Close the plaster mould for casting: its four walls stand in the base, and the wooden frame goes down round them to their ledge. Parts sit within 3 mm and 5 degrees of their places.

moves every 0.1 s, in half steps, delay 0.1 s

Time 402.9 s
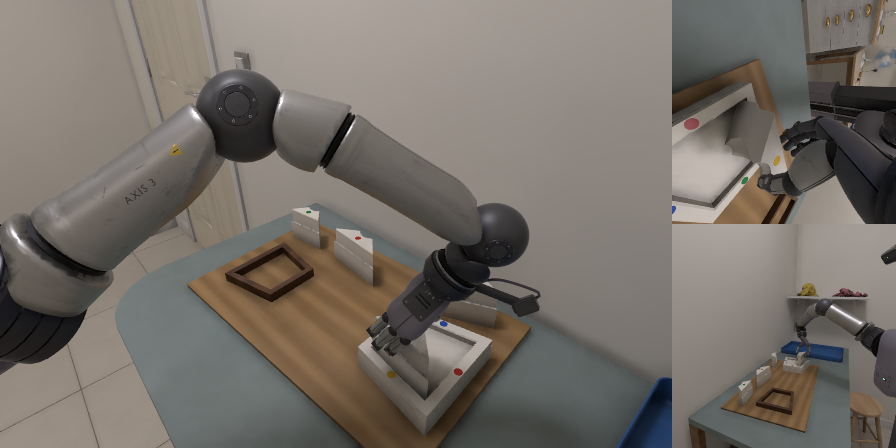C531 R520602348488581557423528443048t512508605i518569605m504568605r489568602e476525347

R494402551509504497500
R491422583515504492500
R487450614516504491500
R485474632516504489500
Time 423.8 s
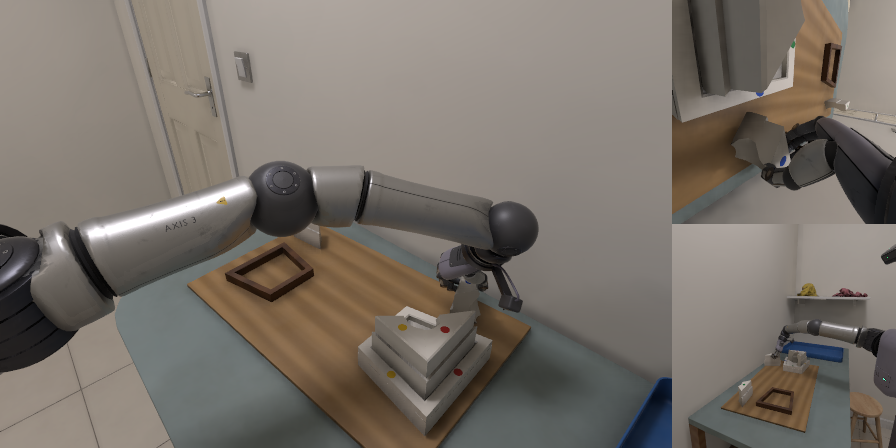C531 R553613382546581537415528546030t513518605i517561606m503560606r489559603e482552353

R498500499t501512497i500495499m500501499
Rt501517495i500493498m501500499
R496498499t502515496m501498499
R496490499t502517496i500489498m500495499r500496499
R496480499t502516496i500488497
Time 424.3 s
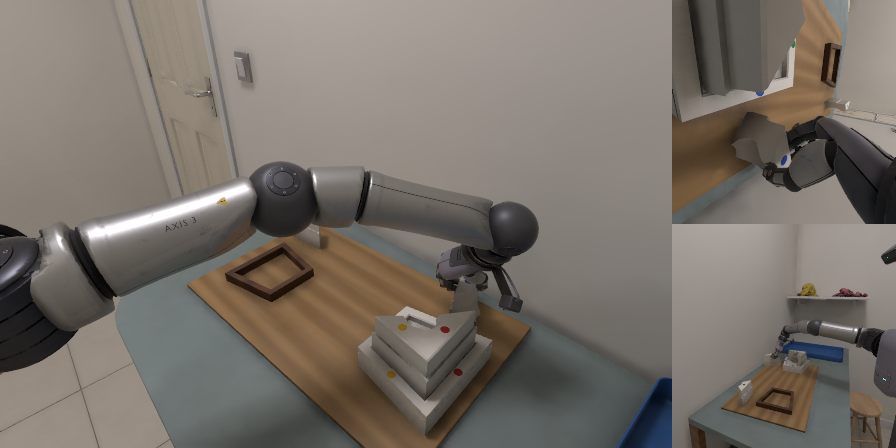C531 R553613382546581537415527546029t512520604i517562605m504561605r489559603e482552353

R498466499
R497456501
R496462501
R496476499
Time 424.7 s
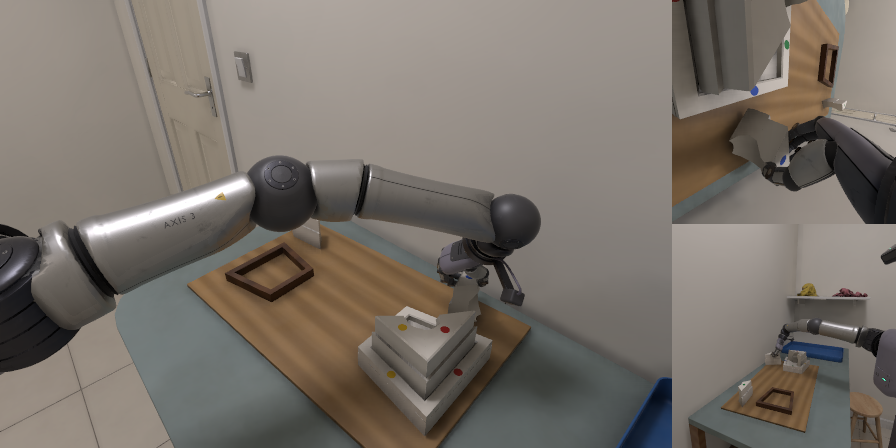C531 R553609382546581537415527546028t514520604i518561605m503560605r489556602e481550353

hold
hold
hold
R491492497506514496500
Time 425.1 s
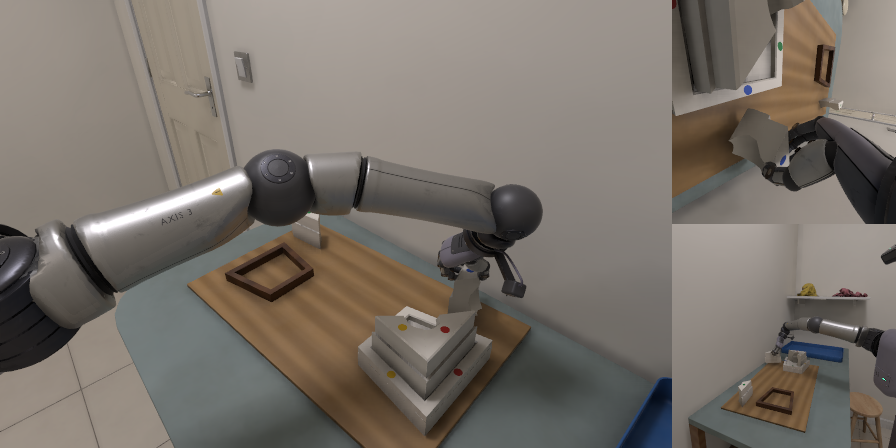C531 R553607382546581537415528546028t514520604i518561605m503560605r489556602e481549353

R484486492509530492500
R475480487515548488500
R466476482517562487500
R463476477519572487500t500516496
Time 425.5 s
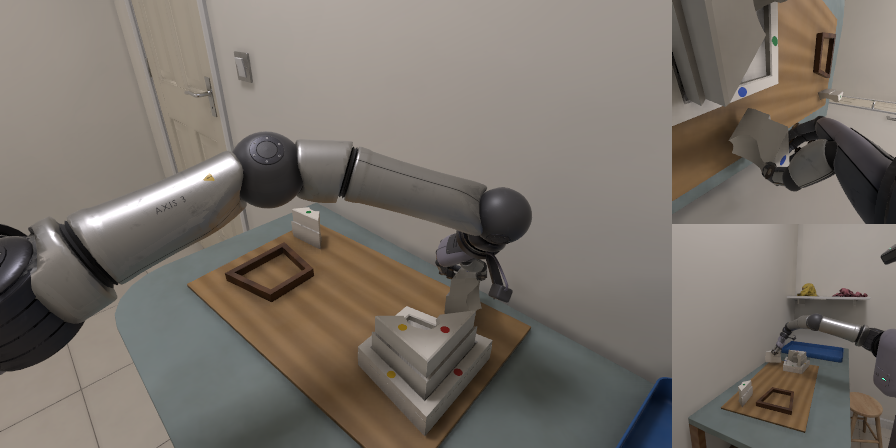C531 R552605381553578534423528557028t514520604i518561605m503560605r489556602e477543358

R460474474520578492500
R461474472520580496500
R461476472519580500500
R463476473516580503500
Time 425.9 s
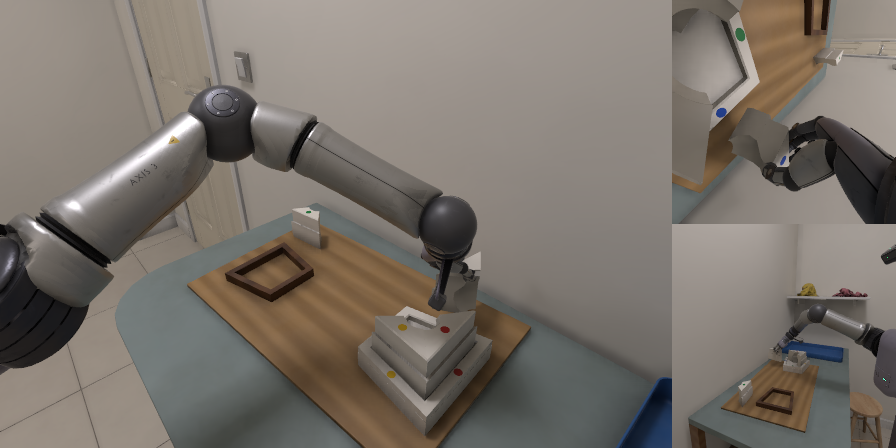C531 R547601377568571517455523586028t513520604i518561605m503560605r489555602e464531366

R466478476512582508500
R467480478507582511500
R468484481502582511500
R472486482498580512500
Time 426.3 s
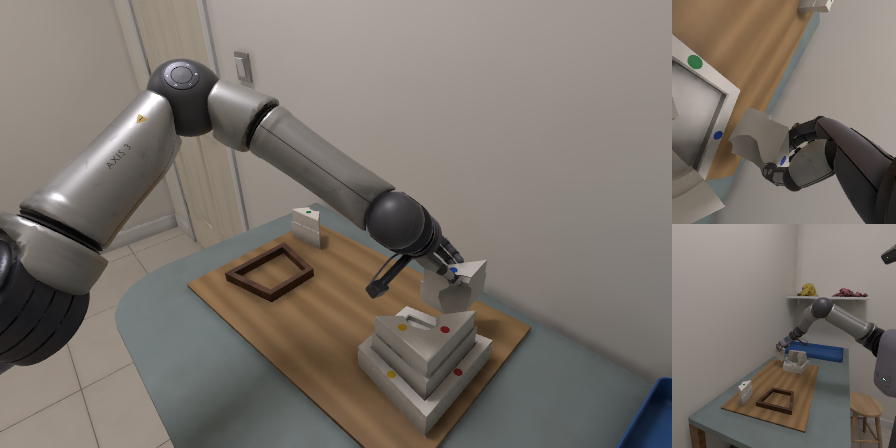C531 R542598372567573491497515599028t513520604i518561605m503560605r489555602e453525371

R474488483492578512500
R478490484488570511500
R481492487487560508500e473488504
R485500487488544504500e485494501
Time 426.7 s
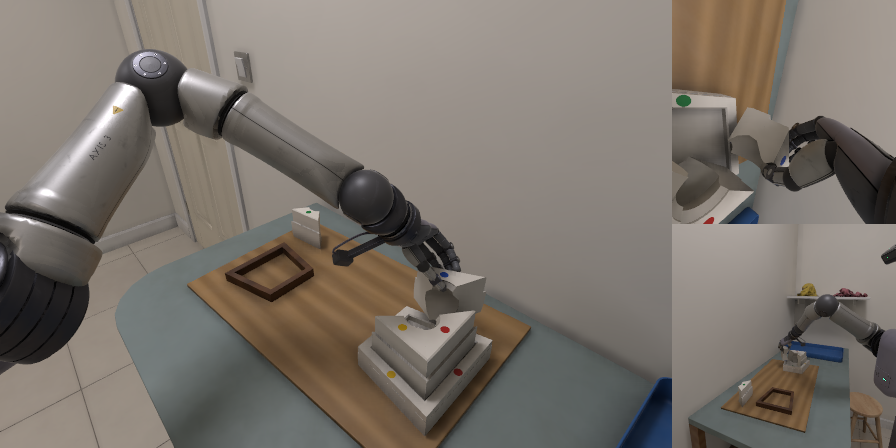C531 R537597368551577462538520590028t513520604i518561605m503560605r489555602e443522374

R485508487491530501500
hold
R492506493
hold
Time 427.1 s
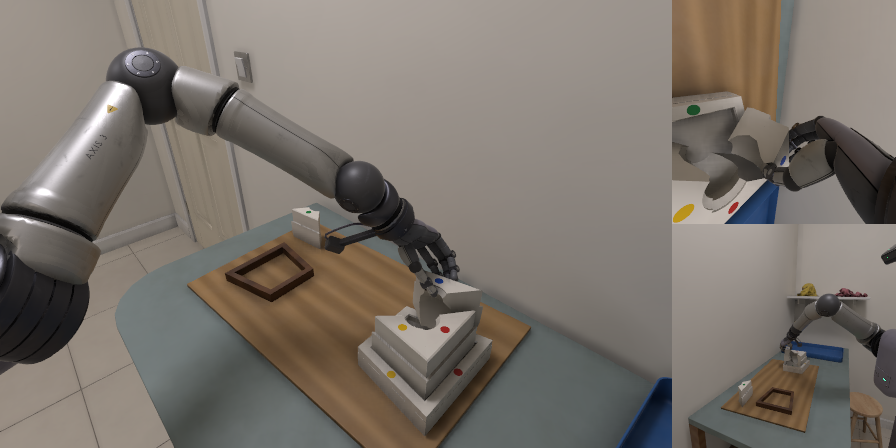C531 R535598366540575448555526580028t513520604i518561605m503560605r489555602e441522375

R496498499
hold
hold
R496498499501500498500
R493500496e503486491
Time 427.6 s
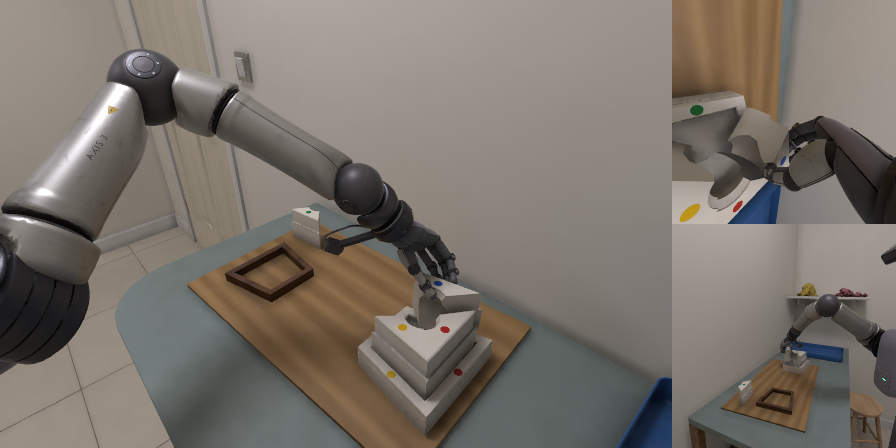C531 R534599365540575447556526579028t513520604i518561605m503560605r489555602e441522375

R490502492499500496500e505480485
R489502490499502496500m501495498r501499500e506474481
R487504487499502496500e505480485
R489504490499502496500e501488492
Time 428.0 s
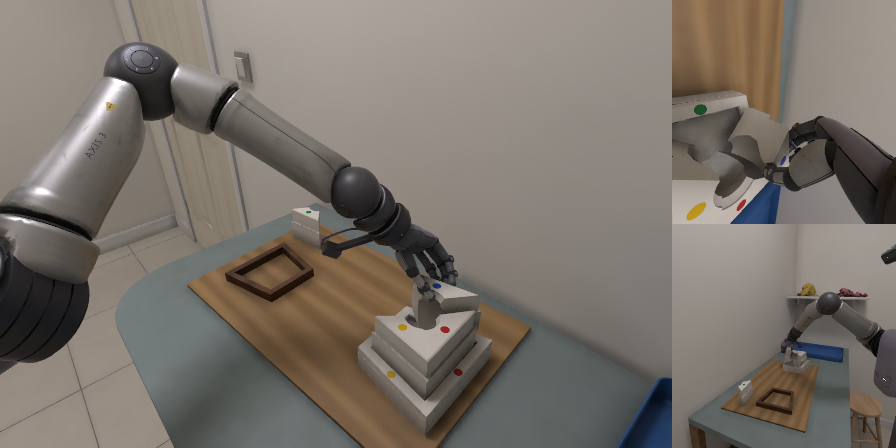C531 R534599364541574447556525579028t513520604i518561605m503560605r489555602e442520373

R491506490499500496500e498500499
R491508495
R494510498
R496512499
